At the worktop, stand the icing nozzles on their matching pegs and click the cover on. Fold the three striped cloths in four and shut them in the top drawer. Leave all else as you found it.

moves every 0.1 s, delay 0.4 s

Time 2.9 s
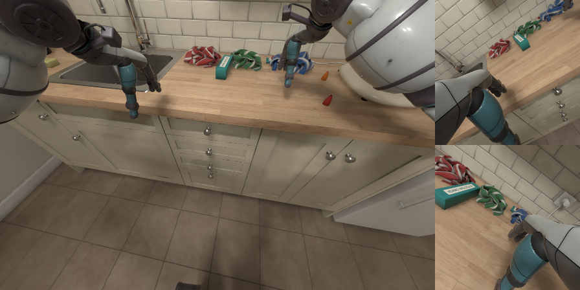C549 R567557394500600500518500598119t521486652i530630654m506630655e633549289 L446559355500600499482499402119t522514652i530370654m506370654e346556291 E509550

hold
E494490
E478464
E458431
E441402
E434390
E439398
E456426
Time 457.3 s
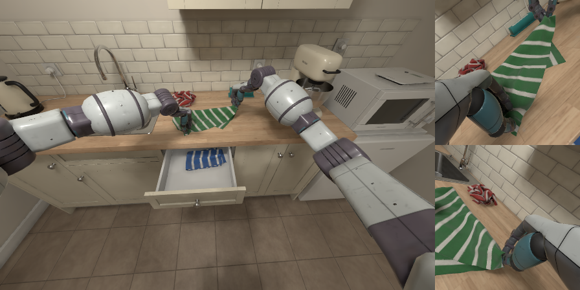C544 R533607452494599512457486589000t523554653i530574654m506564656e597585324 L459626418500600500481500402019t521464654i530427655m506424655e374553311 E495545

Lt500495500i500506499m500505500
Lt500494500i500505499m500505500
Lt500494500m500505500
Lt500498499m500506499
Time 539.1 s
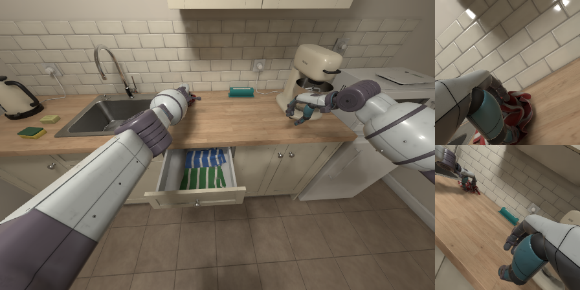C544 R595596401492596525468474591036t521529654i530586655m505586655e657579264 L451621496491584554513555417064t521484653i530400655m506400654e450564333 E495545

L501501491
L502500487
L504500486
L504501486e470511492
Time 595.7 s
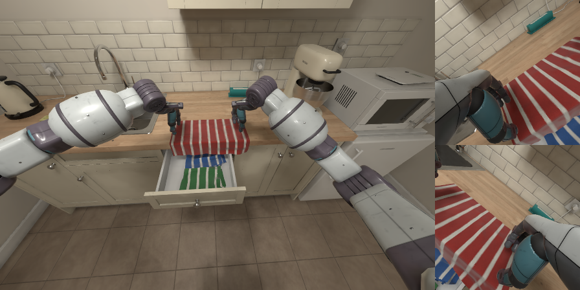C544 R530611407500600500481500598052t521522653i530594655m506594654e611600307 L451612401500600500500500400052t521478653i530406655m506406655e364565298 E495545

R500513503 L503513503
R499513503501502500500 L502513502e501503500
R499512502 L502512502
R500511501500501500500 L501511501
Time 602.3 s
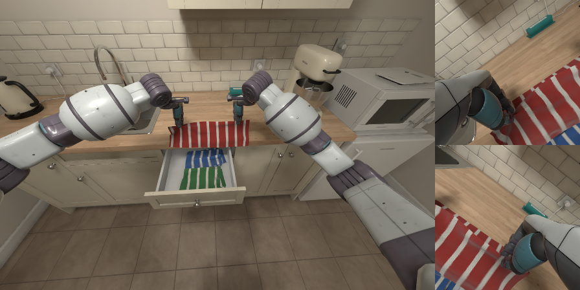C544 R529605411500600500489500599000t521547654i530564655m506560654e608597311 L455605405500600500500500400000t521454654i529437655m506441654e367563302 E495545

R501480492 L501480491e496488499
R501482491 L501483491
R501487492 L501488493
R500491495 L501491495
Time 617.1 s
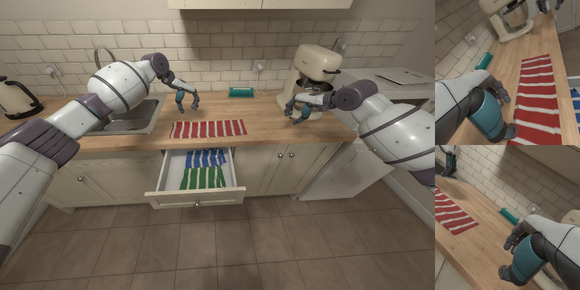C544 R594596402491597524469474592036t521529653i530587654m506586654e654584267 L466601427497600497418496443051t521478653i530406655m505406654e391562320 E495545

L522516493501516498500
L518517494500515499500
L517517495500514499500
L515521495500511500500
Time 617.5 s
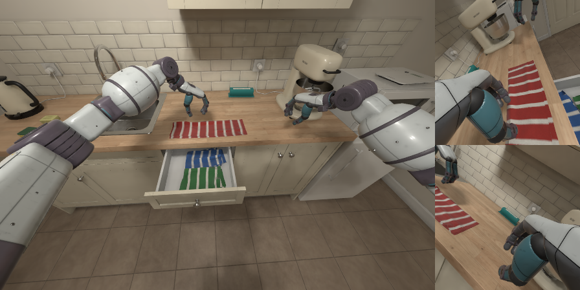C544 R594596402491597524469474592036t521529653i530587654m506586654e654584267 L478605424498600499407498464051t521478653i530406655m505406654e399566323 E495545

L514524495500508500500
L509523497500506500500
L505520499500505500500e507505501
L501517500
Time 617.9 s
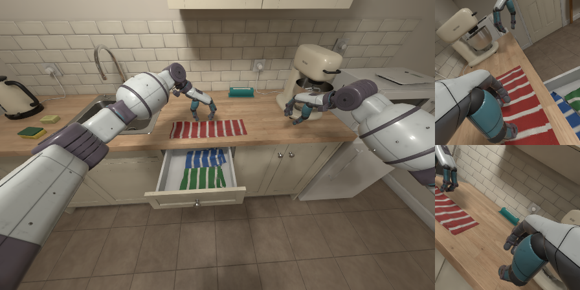C544 R594596402491597524469474592036t521529653i530587654m506586654e654584267 L485611422500600500402500483051t521478653i530406655m505406654e405569324 E495545

L501514500
L500511500
L500509500
L500506500
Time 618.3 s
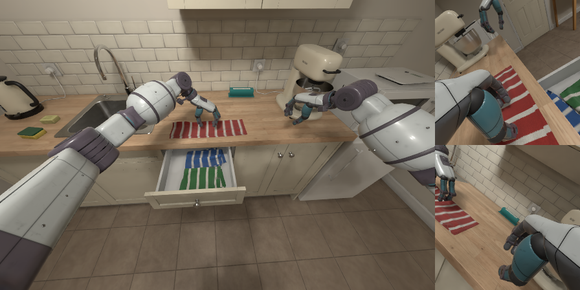C544 R594596402491597524469474592036t521529653i530587654m506586654e654584267 L489621420500600500400500493051t521478653i530406655m505406654e409572325 E495545

L500503500
hold
L500504500
hold
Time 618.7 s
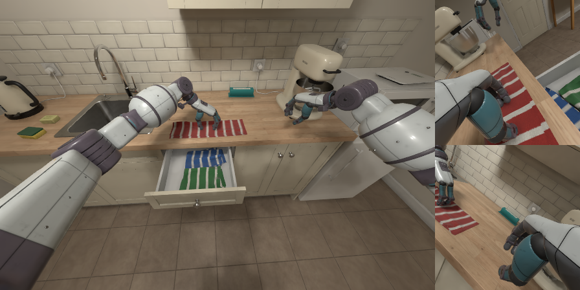C544 R594596402491597525469474592036t521529653i530587654m506586654e654584267 L489626420500600500400500493051t521478653i530407654m505407654e410574324 E495545

hold
Lt500495500i500503500m500503500
Lt500494500i500504500m500504500
Li500504500m500504500
Lt500495500i500504500m500504500
Lt501495500i500504500m500504500
Li500504500m500504500
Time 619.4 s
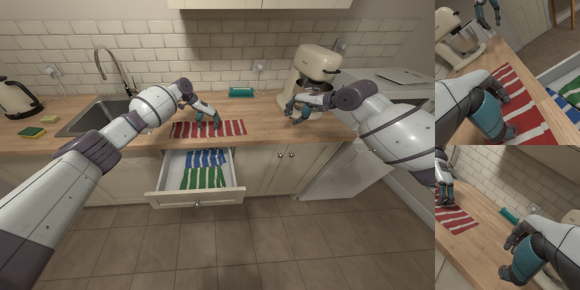C544 R594596402491597524469474592036t521529653i530587654m506586654e654584267 L489626420500600501400500493050t521478653i530407654m505407654e410575324 E495545

Lt501495500i500504500m500504500
Lt500495500i500504500m500504500
Lt500495500i500504500m500504500
Lt500495500i500504500m500504500
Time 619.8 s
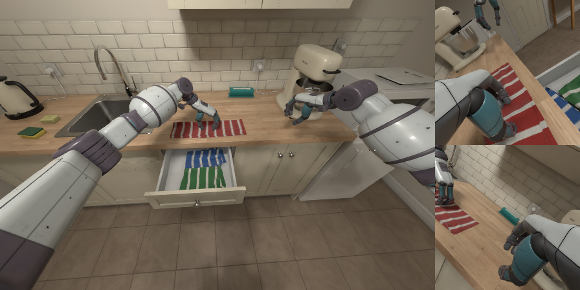C544 R594596402491597525469474592036t521529653i530587654m506586654e654584267 L489626420500600501400500493040t521473653i530412654m505413654e410574325 E495545

Lt500494499i500504500m500504500
Li500504500m500504500
Lt501495500i500504500m500504500
Lt501496500i500504500m500504500
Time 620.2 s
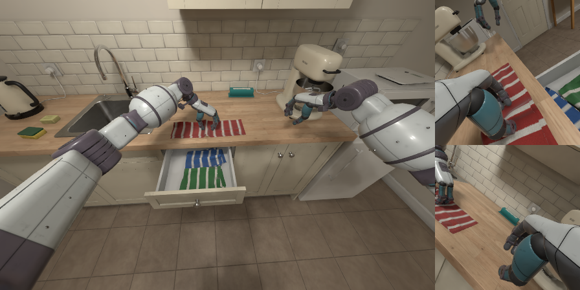C544 R594596402491597525469474592036t521529653i530587654m506586654e654584267 L489626420500600501400500493032t521469654i530417654m505417654e410574325 E495545

Li500504500m500504500
Lt500495500i500504500m500504500
Li500504500m500504500
Lt500495500i500505500m500505500
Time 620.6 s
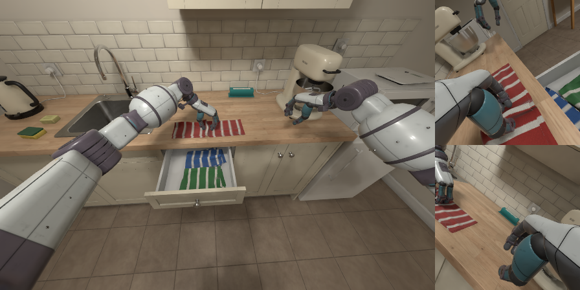C544 R594596402491597525469474592036t521529653i530587654m506586654e654584267 L489626420500600501400500493023t521465653i530421654m505422654e410574324 E495545

Lt501495500i500505500m500505500
Lt501494500i500505500m500505500
Lt501494500i500506500m500505500
L500504500t500496500i500506500m500505500
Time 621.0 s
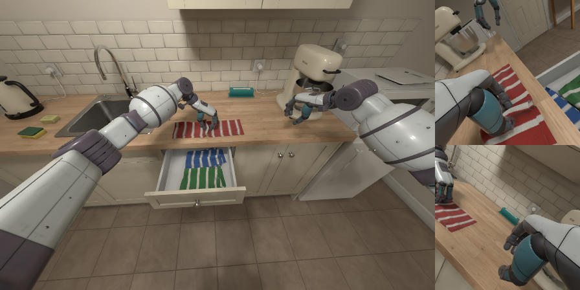C544 R594596402491597525469474592036t521529653i530587654m506586654e654584267 L489626420500600501400500493015t521461653i530426655m505426654e410574325 E495545

Lt500499500i500506500m500505500
Li500507499m500506500
Li500507499m501506500
Lt501490498m501502499
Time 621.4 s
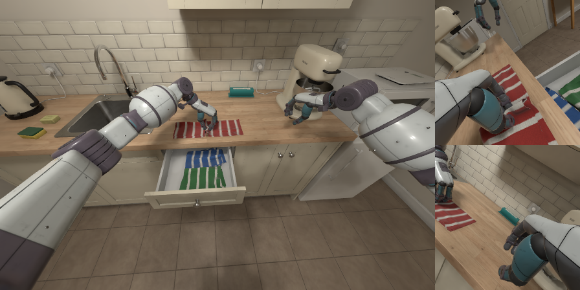C544 R594596402491597525469474592036t521529653i530587654m506586654e654584267 L489626420500600501400500493006t521458654i530431655m505432655e410574325 E495545

Lt502483496i499508497m501503498
Lt502478494i499510496m500504497
hold
hold
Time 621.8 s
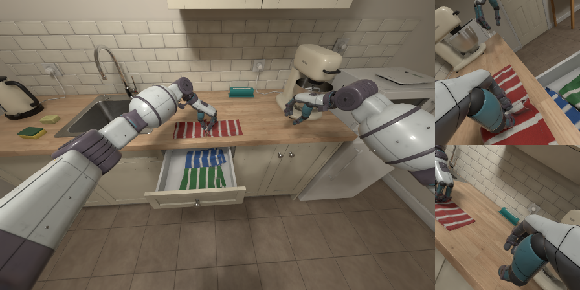C544 R594596402491597525469474592036t521529653i530587654m506586654e654584267 L489626420500600501400500493003t521459654i530436655m505437655e410574325 E495545

hold
L500502500t502479494i499509496m501504498
L500498500
L500493500500499500500
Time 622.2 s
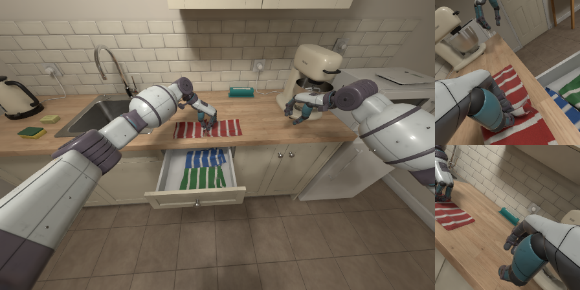C544 R594596402491597525469474592036t521529653i530587654m506586654e654584267 L489626420500600501400500493000t521458654i530439654m506438654e410574325 E495545

L500487500i500510496
L499484500500499500500
L499484500
L500484500499499499500
L500483500
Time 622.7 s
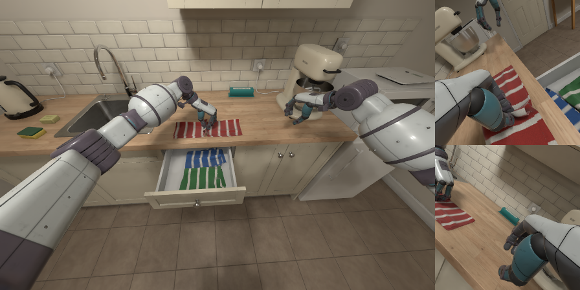C544 R594596402491597524469474592036t521529653i530587654m506586654e654584266 L489624420500600500400500492000t521457654i529439654m506438654e410574324 E495545

L500482500500499500500
L500482500500498500500e495489502
L500481499
L500480499499499500500
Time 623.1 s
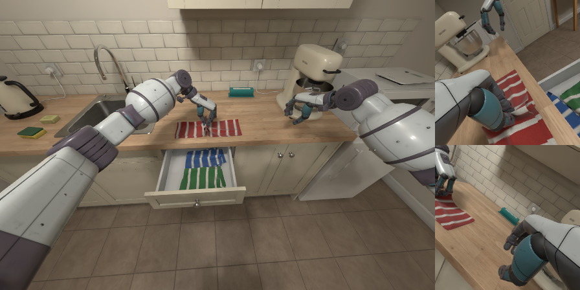C544 R594596402491597524469474592036t521529653i530587654m506586654e654584266 L489616420500600500400500491000t521457655i530439654m506438654e409571325 E495545

L500478499500499500500
L500478500500498500500
L500478499
L501476499500499500500
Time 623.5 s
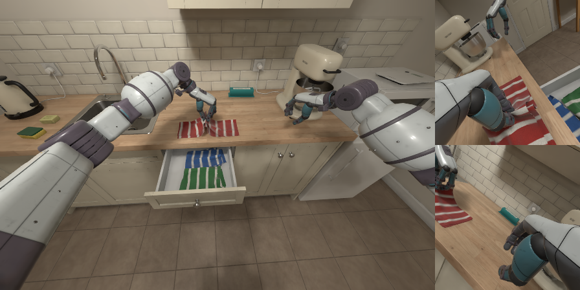C544 R594596402491597524469474592036t521529653i530587654m506586654e654584267 L489607419500600499401500489000t521457655i530439654m506438654e407566326 E495545

L501475499500498500500
L500476499e497486502
L500476499
L500474499500499500500
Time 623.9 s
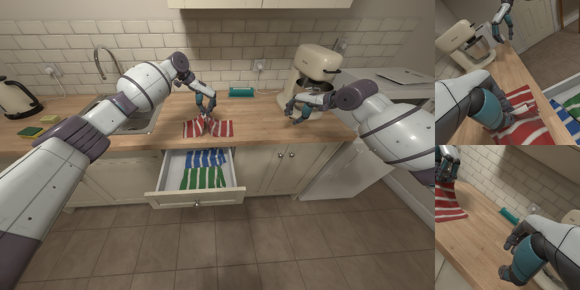C544 R594596402491597524469474592036t521529653i530587654m506586654e654584266 L489598419500600500401500487000t521457655i530439654m506438654e406562326 E495545

L501472499
L501469499500499500500
L502467498500499500500
L503470496
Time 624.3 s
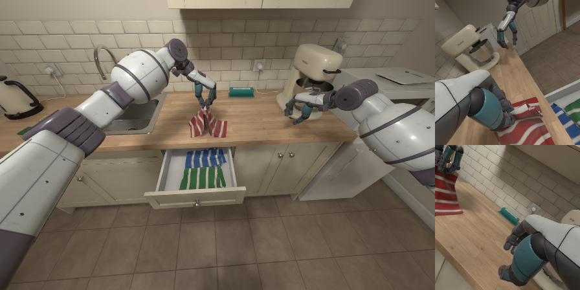C544 R594596402491597524469474592036t521529653i530587654m506586654e654584267 L489587419500600500401500485000t521457655i530439654m506438654e405557327 E495545

L504472496e500483502
L504477496
L505485495500499500500
L505494494
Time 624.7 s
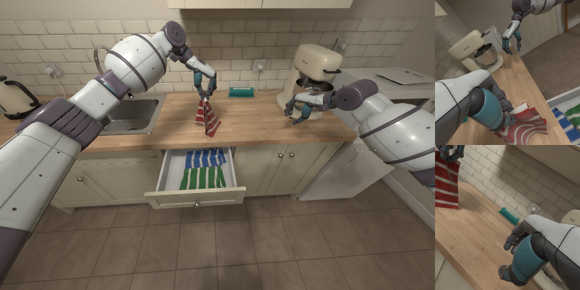C544 R594596402491597524469474592036t521529653i530587654m506586654e654584267 L490574418500600500401500484000t521457655i530439654m506438654e405551328 E495545

L503498496
hold
L500500500
hold
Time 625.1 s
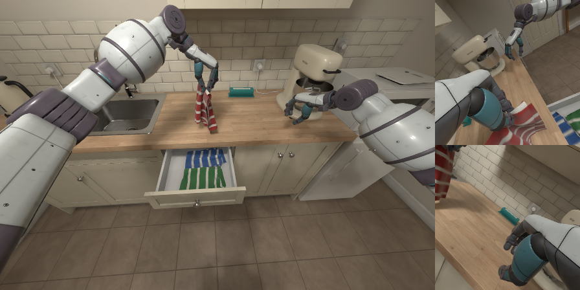C544 R594596402491597524469474592036t521529653i530587654m506586654e654584267 L492567416500600500401500483000t521457655i530439654m506438654e405547329 E495545

hold
L505500494
L511501487
L517501480500501500500
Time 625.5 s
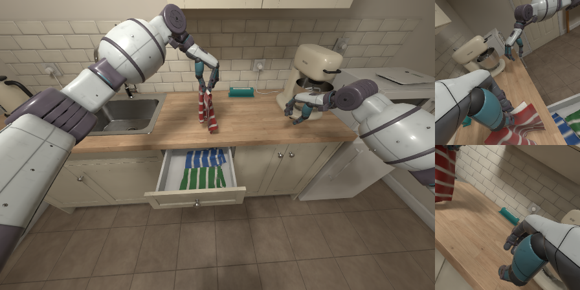C544 R594596402491597524469474592036t521529653i530587654m506586654e654584266 L492567415500600500401500483000t521457655i530439654m506438654e405547328 E495545

L520501476
L523501474
L524501473e496504498
L525502473e498503498
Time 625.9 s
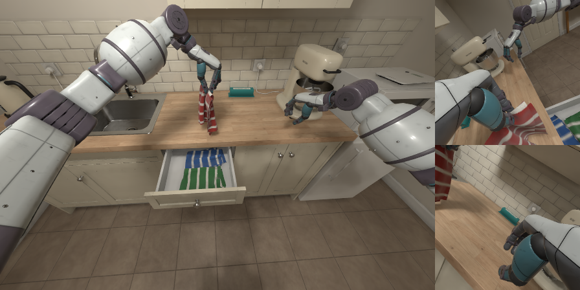C544 R594596402491597524469474592036t521529653i530587654m506586654e654584266 L496567410500600500401500483000t521457655i530439654m506438654e404549328 E495545

L524502473499501499500e500503499
L523502475
L522504477499501500500
L524505478500502500500
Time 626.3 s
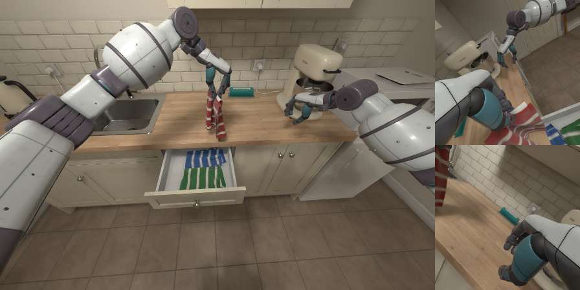C544 R594596402491597524469474592036t521529653i530587654m506586654e654584267 L506568399499600500401499484000t521457655i530439654m506438654e402551327 E495545

L525505478
L525507478
L525506478500501499500
L524508479499502499500
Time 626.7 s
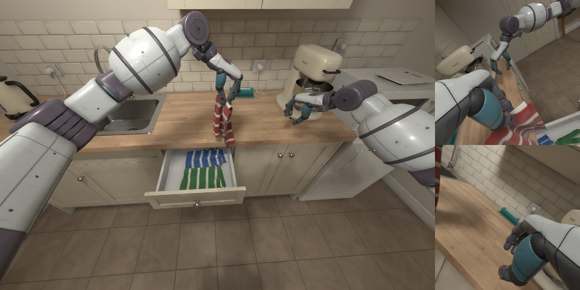C544 R594596402491597524469474592036t521529653i530587654m506586654e654585267 L516569389500600500401500486000t521457655i530439654m506438654e404553327 E495545

L523510479499502500500
L522511481e507503503
L520511483500501500500
L516511485
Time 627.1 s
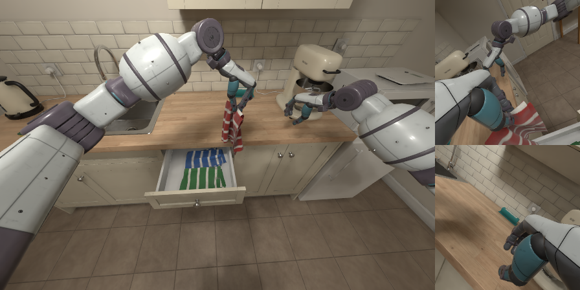C544 R594596402491597524469474592036t521529653i530587654m506586654e654585267 L526572379500600500401500487000t521457655i530439654m506438654e407556328 E495545

L514511486500501499500
L511513488500501499500
L510515490500501500500
L509517491500501500500
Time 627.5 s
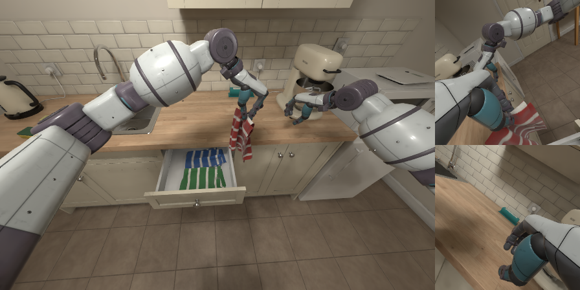C544 R594596402491597524469474592036t521529653i530587654m506586654e654584266 L534576371500600499401500489000t521457655i530439654m506438654e410557329 E495545

L509519491
L508521491
L507522492
L505523494500501500500
